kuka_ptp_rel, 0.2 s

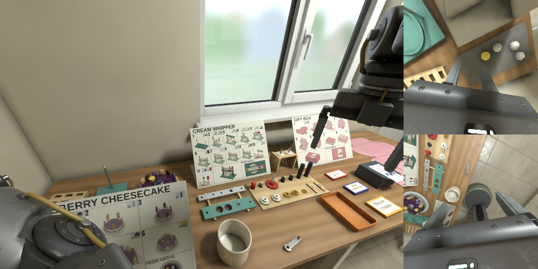R joints 150 -13 -144 73 -28 74 -170, 527 1 1168, 0 0 -100, 0 -100 0, 110. L joints 36 137 -103 118 -27 22 -1, -1 623 847, 5 -16 -99, -96 -28 0, 42. Torso joints 634. Base. Camera 120 59 1357, 67 57 -47, 64 -77 0

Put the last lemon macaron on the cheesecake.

R: PTP_REL {A1 -0.07, A2 -0.10, A3 -0.05, A4 -0.16, A5 0.01, A6 0.08, A7 0.00}
L: PTP_REL {A1 3.68, A2 -0.29, A3 -7.81, A4 1.78, A5 2.34, A6 -4.67, A7 -3.26}
